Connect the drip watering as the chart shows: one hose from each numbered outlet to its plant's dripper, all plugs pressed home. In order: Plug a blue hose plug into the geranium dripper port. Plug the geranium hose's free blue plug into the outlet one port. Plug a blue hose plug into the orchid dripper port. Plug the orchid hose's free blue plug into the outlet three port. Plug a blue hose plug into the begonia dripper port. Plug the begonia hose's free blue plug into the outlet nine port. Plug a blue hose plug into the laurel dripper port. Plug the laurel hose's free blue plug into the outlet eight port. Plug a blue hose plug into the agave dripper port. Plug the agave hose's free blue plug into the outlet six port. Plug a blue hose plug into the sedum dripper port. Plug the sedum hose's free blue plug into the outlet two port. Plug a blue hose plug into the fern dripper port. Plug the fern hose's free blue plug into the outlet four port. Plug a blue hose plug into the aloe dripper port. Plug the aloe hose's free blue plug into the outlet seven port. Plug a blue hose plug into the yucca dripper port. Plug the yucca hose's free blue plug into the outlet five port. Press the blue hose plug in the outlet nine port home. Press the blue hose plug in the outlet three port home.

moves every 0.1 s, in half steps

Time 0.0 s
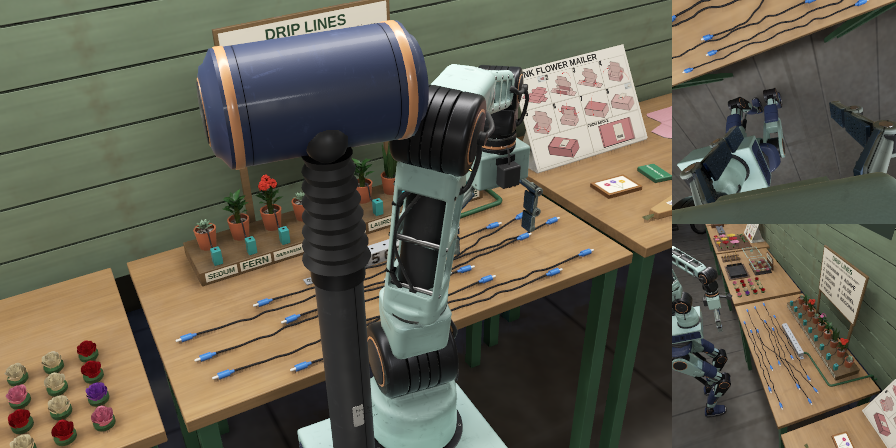C531 R553670508501600500593499536138e518581430

hold
hold
Re512502495
Re521504489
Re523504490
hold
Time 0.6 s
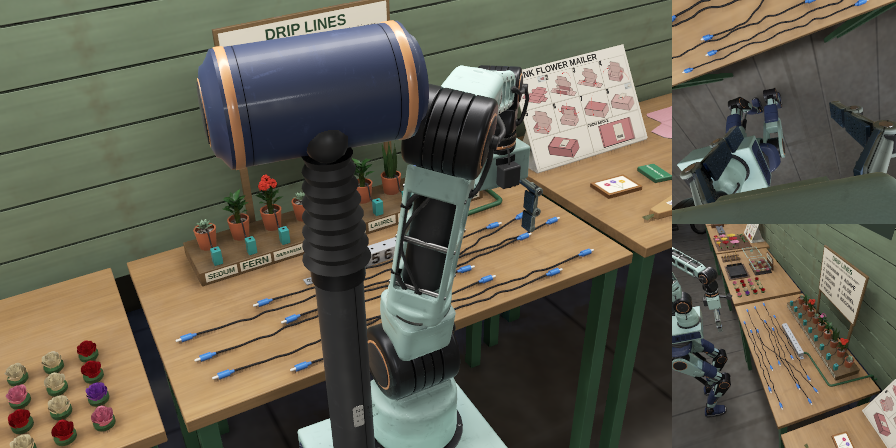C531 R553670508501600500593499536138e522581428

hold
hold
B500499500
B501496500
B501492500
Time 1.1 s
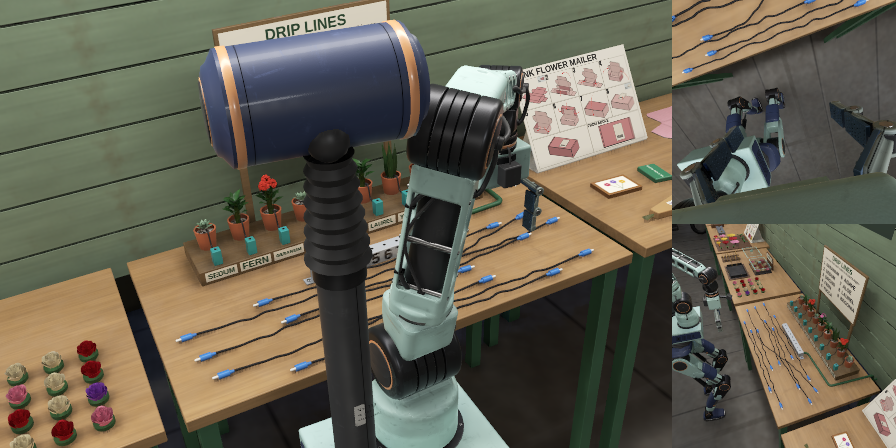C531 R553670509501600500593499536138e523582428

B502487500
B502482500
B503478500
B504475500
B504472500
